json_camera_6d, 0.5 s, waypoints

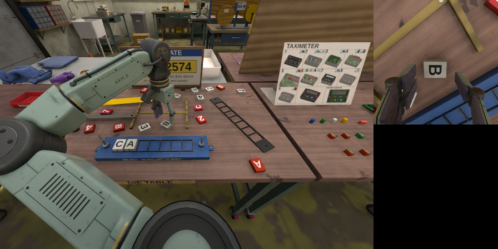R -92 -35 549, 0 71 70, 82 40 -41, 64. Base. Head 0 45. Camera 422, 0 -71 -71
{"arm": {"position": [-0.092, -0.035, 0.549], "rotation": [0.576, -0.572, 0.584, 0.818, 0.404, -0.409], "gripper": 0.064}, "base": [0.000, 0.000, 0.000], "head": [-0.002, 0.783]}

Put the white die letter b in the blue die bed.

{"arm": {"position": [-0.095, -0.015, 0.567], "rotation": [0.573, -0.574, 0.585, 0.820, 0.403, -0.408], "gripper": 0.064}, "base": [0.000, 0.000, 0.000], "head": [-0.003, 0.783]}
